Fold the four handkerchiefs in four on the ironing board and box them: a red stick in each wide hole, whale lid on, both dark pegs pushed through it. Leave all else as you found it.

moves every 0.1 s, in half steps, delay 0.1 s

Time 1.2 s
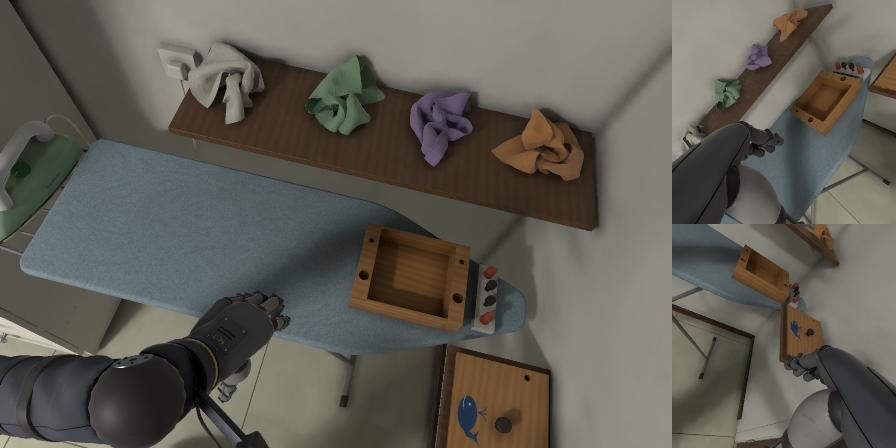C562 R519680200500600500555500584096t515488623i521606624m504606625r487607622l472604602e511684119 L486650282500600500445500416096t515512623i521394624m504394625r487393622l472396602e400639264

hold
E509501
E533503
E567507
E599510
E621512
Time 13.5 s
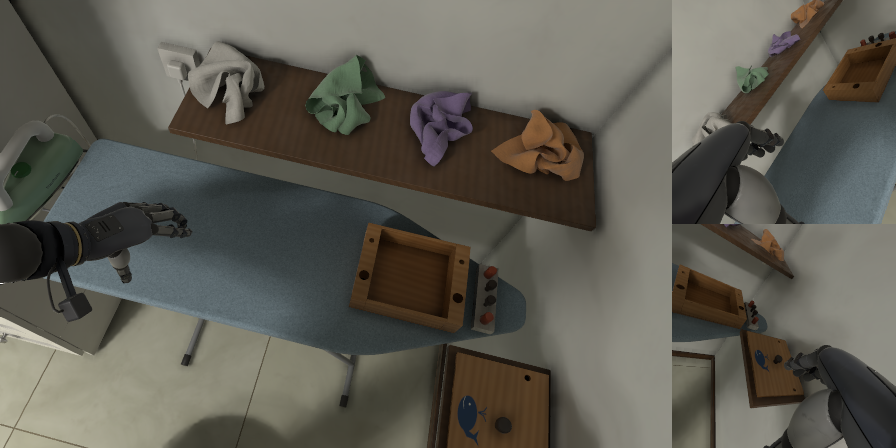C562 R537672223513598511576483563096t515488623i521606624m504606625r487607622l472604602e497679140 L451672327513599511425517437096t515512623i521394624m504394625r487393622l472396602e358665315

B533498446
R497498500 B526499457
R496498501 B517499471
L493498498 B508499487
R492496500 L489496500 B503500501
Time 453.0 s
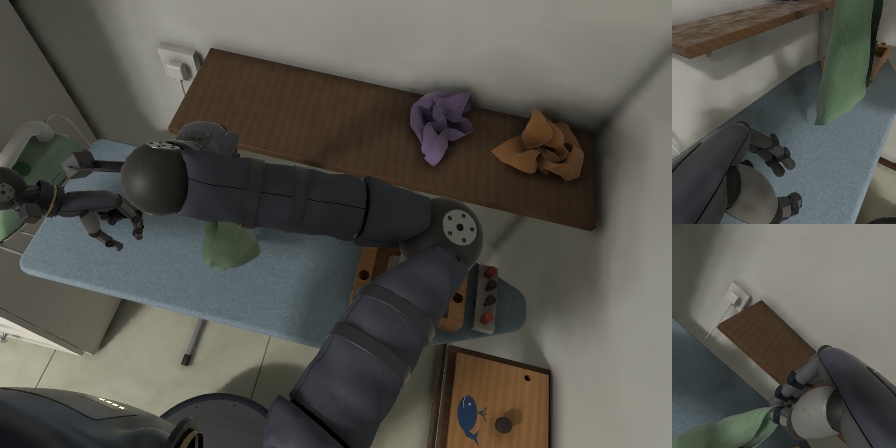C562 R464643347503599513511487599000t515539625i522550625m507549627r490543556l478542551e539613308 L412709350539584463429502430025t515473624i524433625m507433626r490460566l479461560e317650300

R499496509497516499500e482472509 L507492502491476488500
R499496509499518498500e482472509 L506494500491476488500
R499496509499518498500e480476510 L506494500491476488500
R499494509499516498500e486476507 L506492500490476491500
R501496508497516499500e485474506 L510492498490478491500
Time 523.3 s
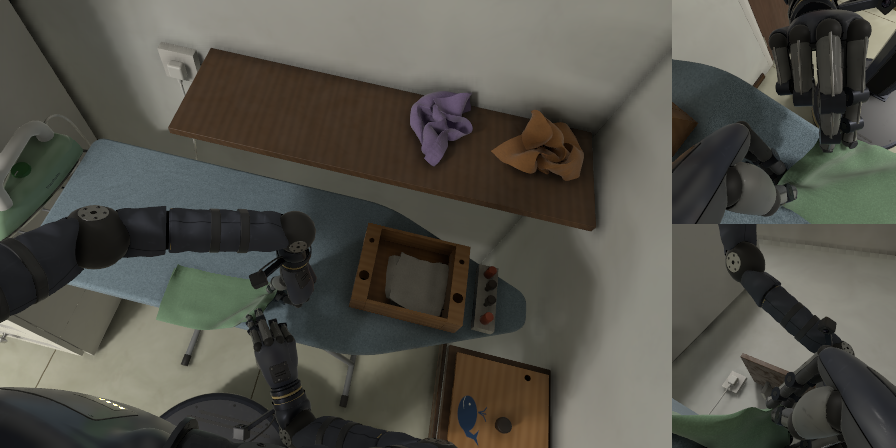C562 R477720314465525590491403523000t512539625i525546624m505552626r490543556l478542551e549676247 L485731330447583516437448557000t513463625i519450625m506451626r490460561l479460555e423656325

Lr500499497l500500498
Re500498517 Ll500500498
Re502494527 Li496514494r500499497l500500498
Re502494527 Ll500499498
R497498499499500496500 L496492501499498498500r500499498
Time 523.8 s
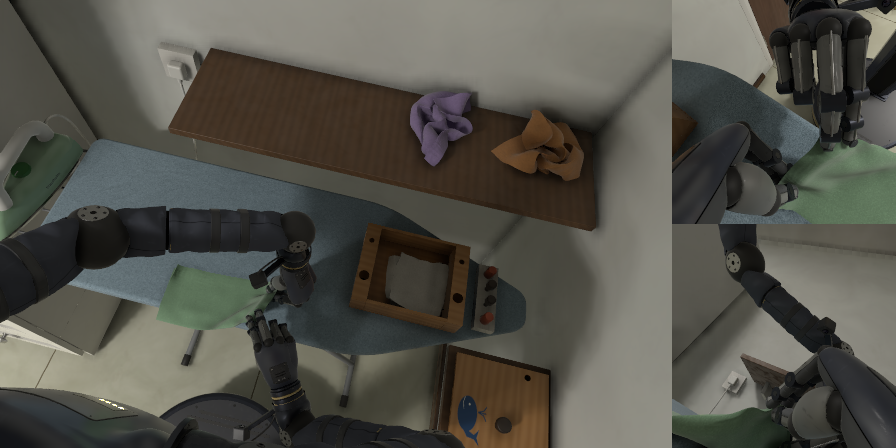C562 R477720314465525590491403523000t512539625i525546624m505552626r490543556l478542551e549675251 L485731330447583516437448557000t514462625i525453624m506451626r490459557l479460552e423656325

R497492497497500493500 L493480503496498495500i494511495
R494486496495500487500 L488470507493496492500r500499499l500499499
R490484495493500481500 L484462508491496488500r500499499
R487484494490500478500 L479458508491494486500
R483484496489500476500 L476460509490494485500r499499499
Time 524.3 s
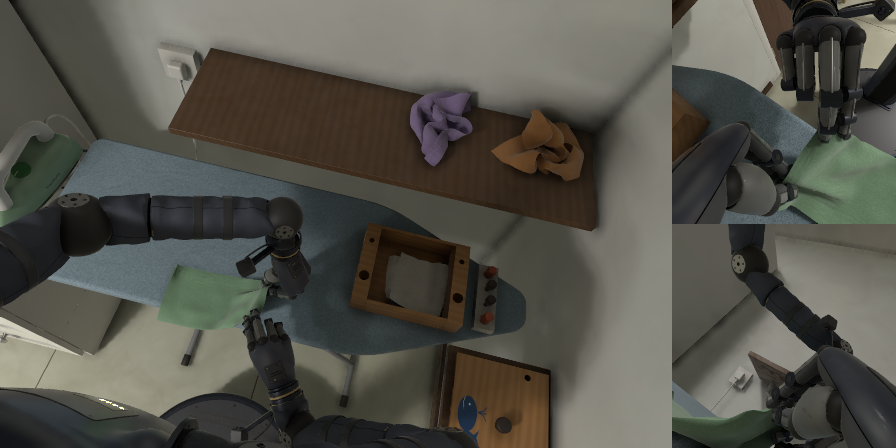C562 R475718313469535589478407529000t513539625i525546624m505552627r490543556l478542551e554671250 L481723331454588509430457558000t514462625i525454624m506451626r490458556l478458551e413655331

R480482497488500474500 L474464510487494483500e437496526
R476480498486500473500 L470468511487492481500
R470480499485502471500 L466470511486492480500
R464482501484502470500 L463474510485494478500
R460484502484502468500 L461478510485494478500
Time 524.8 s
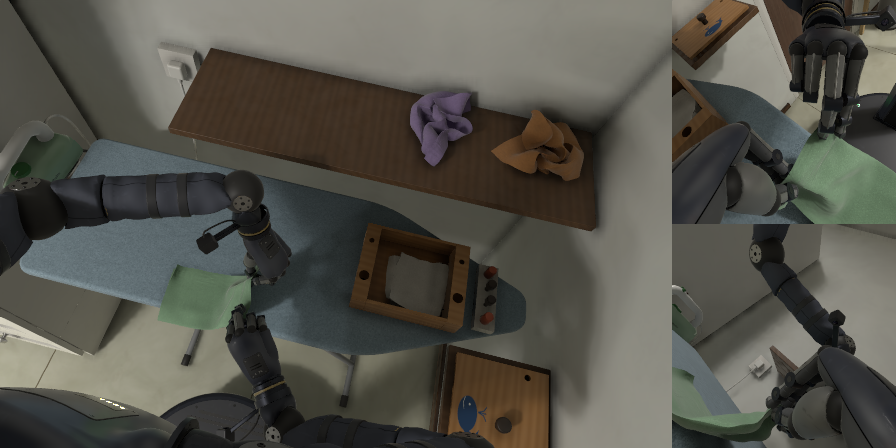C562 R469713313482552583456420540000t513539625i525546624m505553627r490543556l478542551e557667248 L474715333470595496421478557000t514462625i526453625m506452626r489457556l478458551e394656336

R458486503484502470500 L461484510486492480500
R460492502482502470500 L463490510486492480500
R462498501482504470500 L464496511486492480500
R460500502482504470500 L464500511486494480500
R460502502481504471500 L462502512488494479500
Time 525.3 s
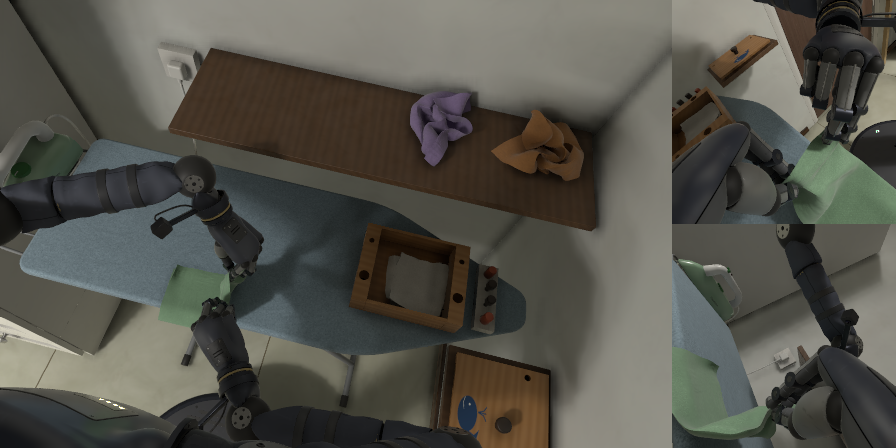C562 R459711315501566575437442552000t513539625i525546624m505553627r490543556l478542551e551673252 L464712334490598482415501553000t514462625i526453625m506452626r489457556l478458551e376661333

R461504504481504471500 L462502512488492479500
R461504504481506471500 L462504512488492479500
R463506503481506471500e439532548 L464504511488494479500
R463506503481504471500 L466504513488494479500
R465508504481504471500 L466506513488492479500
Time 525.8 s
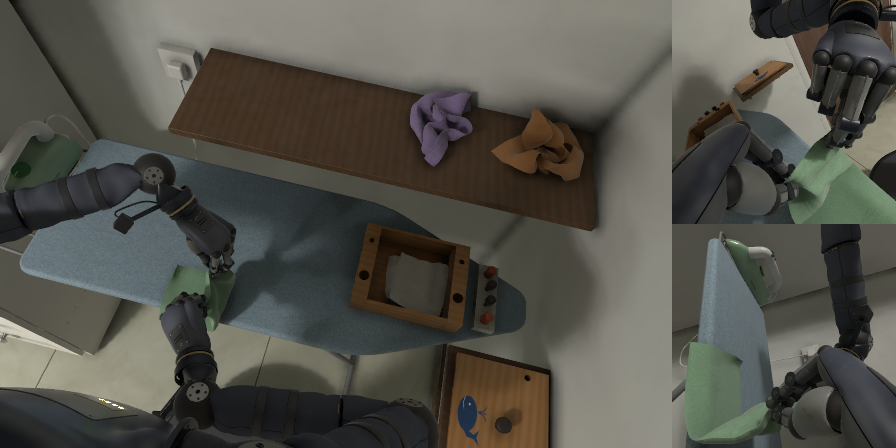C562 R449712316523575563428470562000t513540625i525546624m505553627r490543556l478542551e537682263 L455713336511595471414524546000t514462625i526453625m505452626r489457556l478458551e362666327

R465510504479506472500 L466508511490492478500
R465514504477506472500 L466512511490494478500
R465518504475504473500 L466518511490496478500
R468522506475504473500 L466522513488494479500
R470526505475506473500 L468524512488494479500e485514478
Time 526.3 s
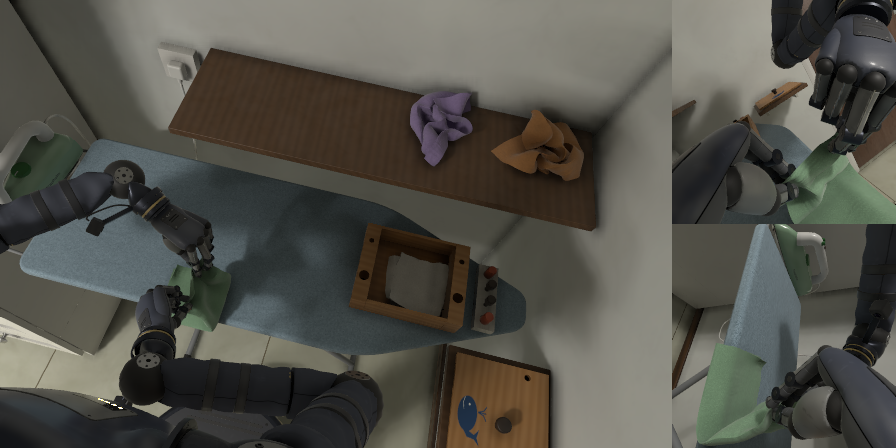C562 R441716318544577546426502567000t513540625i526546624m505553627r490543556l478542551e518687273 L447716337531588463419545537000t514462625i526453625m505452626r489457556l478458551e354671319

R470526505473506474500 L470524511490494478500
R472526504474504476500e430502530 L472522510490494478500
R475524503474502476500e437496526 L476522509490494480500
R479524501472502476500e439496521 L480522510490494485500
R481524501471502479500e445490525 L482520509490496485500
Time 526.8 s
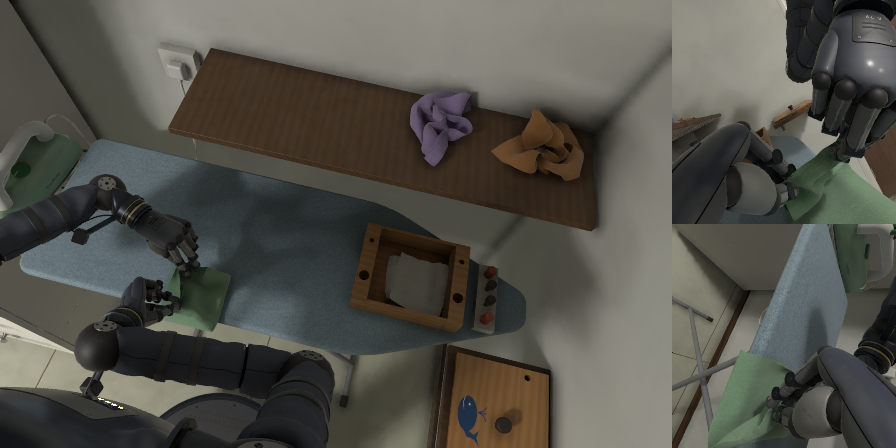C562 R435722320562573528431534564000t512540625i526546624m505553627r490543556l478542551e500688280 L440722339549576458427562528000t515462625i526453625m505452626r489457556l478458551e353676313

R482526503471502479500e447488528 L481522507492496484500
R480524503476502481500e448488520 L480522510493496486500
R479524501483502483500 L478522510494496489500
R481520501489504487500 L480518510497498491500
R484516497493504492500e467492510 L483516506498498494500
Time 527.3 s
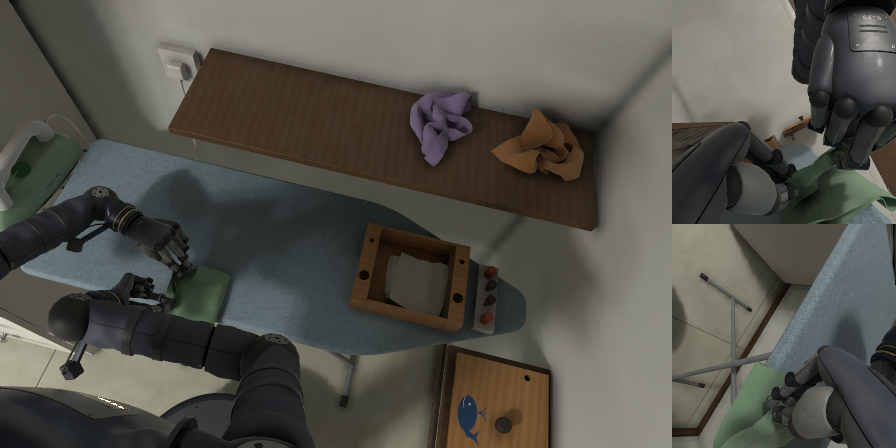C562 R429727321574566515439555557000t512540625i526546624m505553627r490543556l478542551e486685285 L435727340559567455434572522000t515462625i526453625m505452626r489457556l478458551e357679311

R490512497496504495500e480492510 L489510506
hold
hold
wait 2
R502504493t505526488m500484491 L499500503t503471487m499513492
R502506493497504499500t504517493i496496498m500491494r500499502l500499501e500496506 L499502503499502498500t502480492i496505497m500506495r500501502l501501502
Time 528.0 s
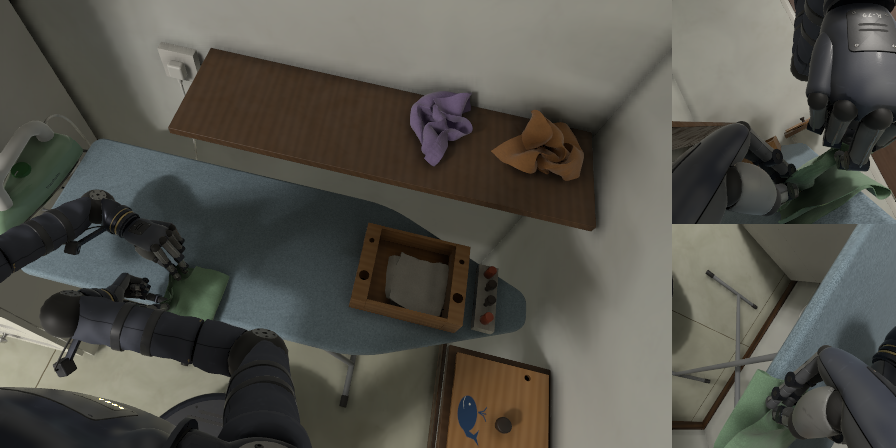C562 R428728321575565514440557557000t512540625i526546624m505553627r490543556l478542551e484684287 L434729340559566455435573521000t515462625i526453625m505452626r489457556l478458551e357679311

R503508490t503502498i498508501m501502497r500498506l501498505e498494507 L498502501t501496497i498493500m501493498r501502506l501501503
R504506492497504499500t503491500i499515502m502509499r501497507l500499506 L498502501t500507499i499487501m500486499r501503507l501502507
Rt504489500i500515500m502509499r500499507l500499504 L500502500t499509500i499486500m500487500r500501508l500501504
Rt502489501i499512500m501508500 Lt499511501i498490500m500489501
Rt500496500i500505499m500503500r500500502l500500502 Lt500504501i499496500m500497501l500500502
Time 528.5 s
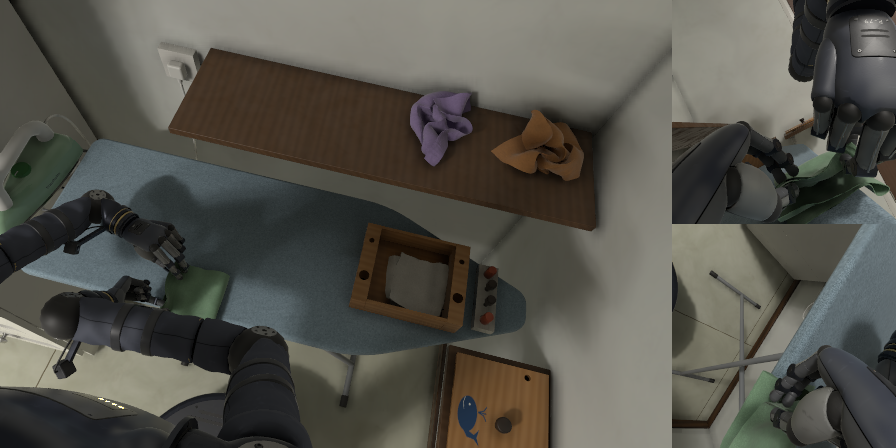C562 R428729320576564512442558557013t515533624i524560625m506562625r490540564l478540556e484683287 L434729340560566454435573521014t515467624i525438626m506438625r490460564l478460557e358679311

Ri500501500r500500502 Lt500501500i499500500
R500500500m500499500r500500501
Rl501500501 Li500501500l500500501
hold
hold
Rl500499501e501492515
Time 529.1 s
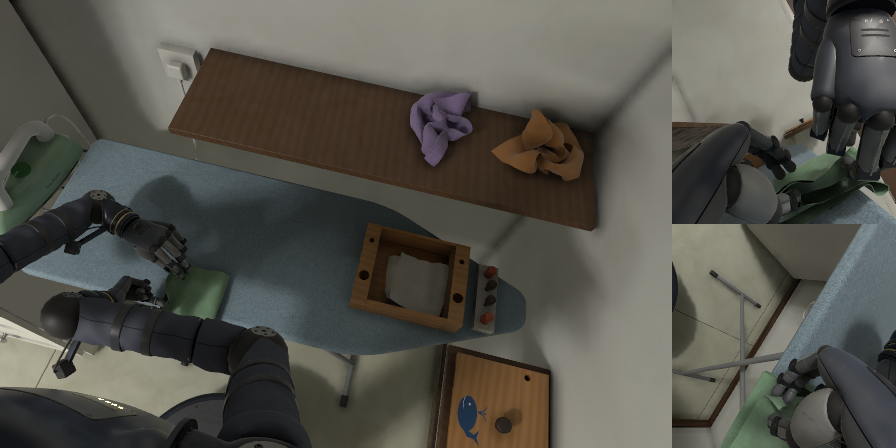C562 R428730320576564511442558557017t515531624i524563625m506563625r490540566l479540559e484683287 L434729340560566454435573521017t515469624i524437626m506437625r490460566l478460559e358679311

Re505474537 Ll501501501
Re504460552
Re503452554
R500500500e498448552
Re493446550
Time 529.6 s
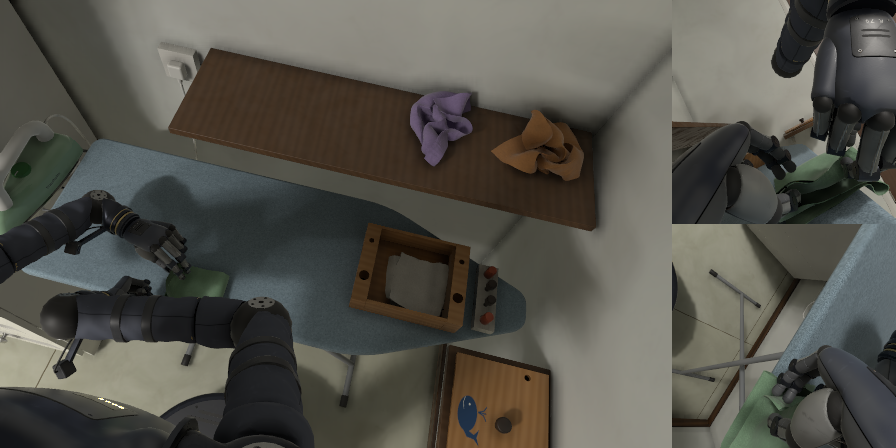C562 R428730320576564512442558557017t515531624i524563625m506563625r490540566l478539559e485672300 L434729340560566454435573521017t515469624i524437626m506437625r490460566l479461560e358679311

Re491452540 L497500499
R495498498 L492500501
R488498496 L486498503
R485496493501502502500 L482498504
R482494492501504504500 L479498506
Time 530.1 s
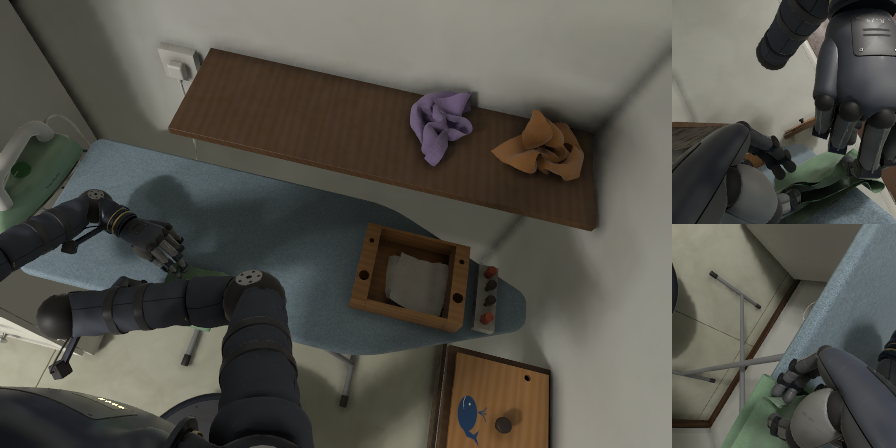C562 R426729319576564511442558557017t515531624i524563625m506563625r490540566l478539559e482666304 L431729341560566454435573521017t515469624i524437626m506437625r490460566l479461560e357679311

R481494490 L475496507
R482492487501502504500 L474494510
R482490485502502506500 L476492511
R484488485501502508500 L476492511
R491486486502502510500e507514491 L476490509499498503500
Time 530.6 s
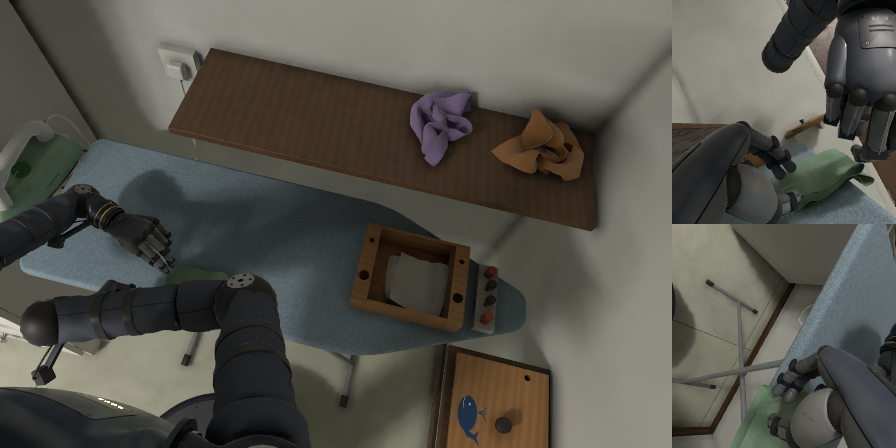C562 R421727315572568510441554559017t515531624i524563625m506563625r490540566l478539559e479667303 L424727343560566454435573521017t515469624i524437626m506437625r490460566l479461560e354677312

R497486491502502510500e513518489 L478488510500498504500
R500484494502502510500e517516489 L480486510500498506500
R500480494502502512500e518514491 L479484508503496507500
R504478494504502511500e521514492 L481484507503494507500
R505478492504502511500e522514492 L481482507501494508500
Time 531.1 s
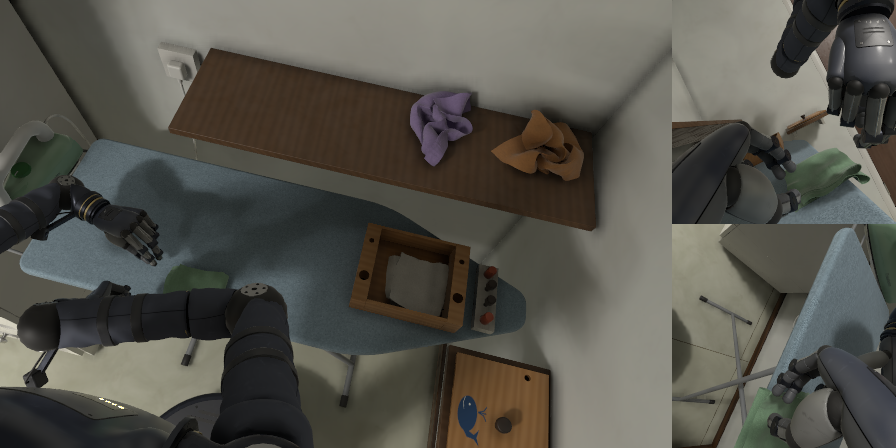C562 R420722313565575511436546562017t515531624i524563625m506563625r490540566l478539559e484672300 L418724346557570457430569519017t515469624i524437626m506437625r490460566l479461560e347674311

R507476491502502512500e524514489 L481478507501496508500
R508474493502502512500e522512490 L483478506501496508500
R511476494503502509500e519512489 L487480505500496506500
R509480495503502507500e515514488 L489484504502496506500
R507486495e510512488 L492486501501498504500
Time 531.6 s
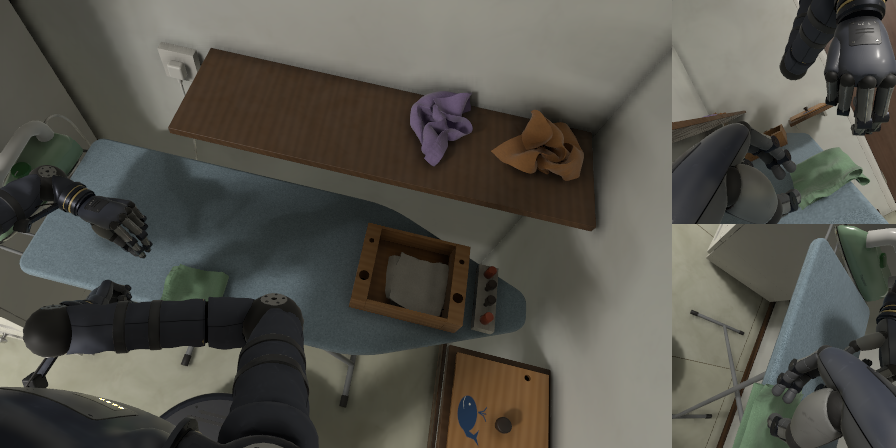C562 R422716312557581512433538564017t515531624i524563625m506563625r490540566l478539559e490675297 L414719348554574460425564517017t515469624i524437626m506437625r490460566l479461560e340670310

R505490496501500504500e507510489 L494490502
R502494499501500502500
L500500500501500502500
L500500500
hold
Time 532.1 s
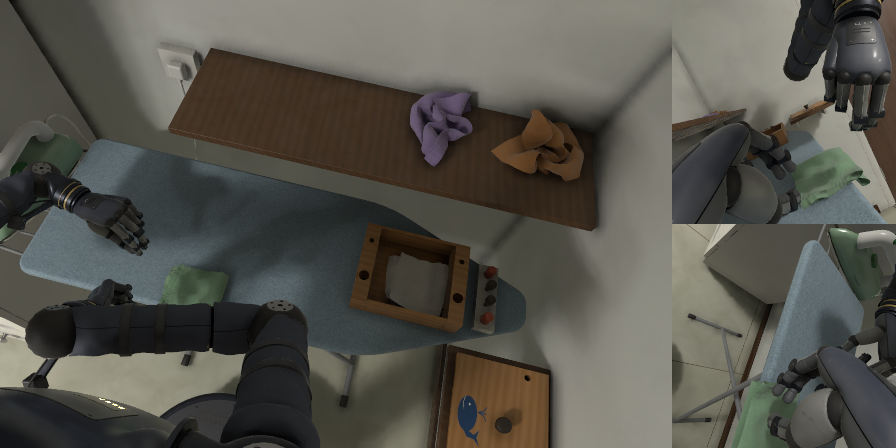C562 R423715311556582512433537565017t515531624i524563625m506563625r490540566l478539559e491676296 L413717348553575460424563517017t515469624i524437626m506437625r490460566l479461560e339670310

R504500499501500502500t500493500i500507500m500507500 L499498498500498500500
R513498500503500507500t500484500i500515500m500515500 L497494499499496503500
R522494501504500516500t500484500i500516500m500516500 L494492500498492507500
R530492501507500523500 L493488503498488511500
R537492501508502527500 L492486501497486514500e467476491
